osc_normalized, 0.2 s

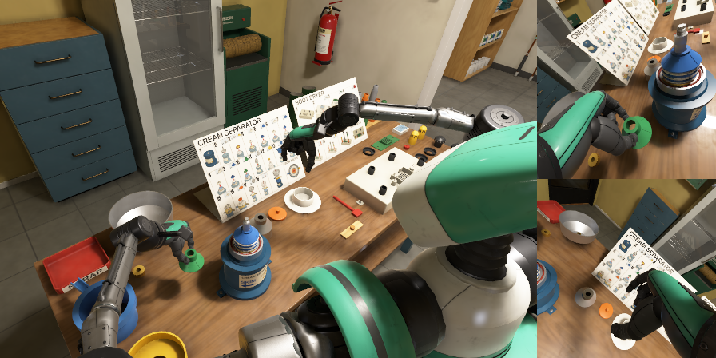R 577 24 1029, -4 6 -100, 84 54 0, 42, tips 15 8 125, 15 86 125, 7 43 74, -10 40 66, -21 39 60. L 475 366 882, -12 -22 -97, -88 48 0, 13, tips 15 -26 124, 15 -65 125, 7 -44 67, -10 -42 59, -22 -41 54. Camera -80 401 1586, 70 -31 -64, -36 -93 6

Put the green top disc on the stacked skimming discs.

[0.097, -0.151, -0.136, -0.046, -0.028, -0.003, 0.12, 0.000, 0.000, 0.000, 0.000, 0.000, 0.000, 0.000, 0.000, 0.000, 0.000, 0.000, 0.000, 0.000, 0.000, 0.000, -0.016, -0.139, 0.264, -0.009, 0.000, 0.010, 1.00, -0.002, -0.006, -0.003, 0.001, 0.006, -0.003, 0.000, 0.003, -0.013, -0.006, -0.005, -0.009, -0.001, -0.004, -0.006]
